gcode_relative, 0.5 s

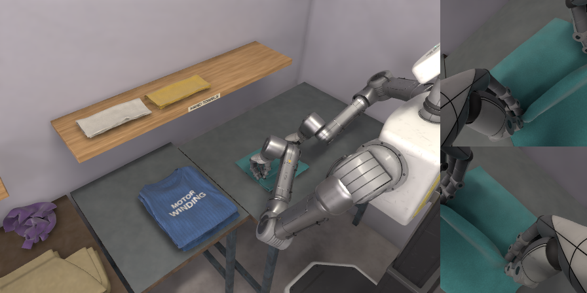R 522 -117 38, -25 -1 -97, 97 7 -25, 1, tips 18 46 133, 25 64 136, 7 62 136, -11 56 131. L 536 57 29, -24 2 -97, -97 9 24, 0, tips 18 -45 133, 25 -59 135, 6 -60 135, -12 -55 132. Base. Camera -128 865 1139, 57 -48 -67, -64 -77 0

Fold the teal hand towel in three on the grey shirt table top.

T1 G91 G1 X12.8 Y-0.9 Z4.0 A0.0 B0.0 C0.0 S0.0
T2 G91 G1 X-0.4 Y0.5 Z7.2
